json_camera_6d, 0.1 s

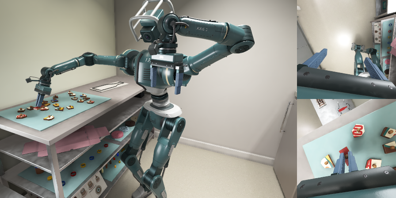R -685 34 1054, -27 96 -1, -80 -22 56, 11. L 59 -44 616, -3 95 32, -65 -26 71, 110. Base. Camera 1335, 3 -95 -32
{"right": {"position": [-0.685, 0.034, 1.054], "rotation": [-0.537, -0.160, -0.828, -0.800, -0.215, 0.560], "gripper": 0.011}, "left": {"position": [0.059, -0.044, 0.616], "rotation": [-0.756, 0.192, -0.626, -0.654, -0.261, 0.710], "gripper": 0.110}, "base": [0.000, 0.000, 0.000]}

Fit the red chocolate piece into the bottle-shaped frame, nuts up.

{"right": {"position": [-0.665, 0.015, 1.100], "rotation": [-0.451, -0.139, -0.882, -0.863, -0.186, 0.471], "gripper": 0.010}, "left": {"position": [0.059, -0.044, 0.616], "rotation": [-0.756, 0.191, -0.626, -0.654, -0.260, 0.710], "gripper": 0.110}, "base": [0.000, 0.000, 0.000]}
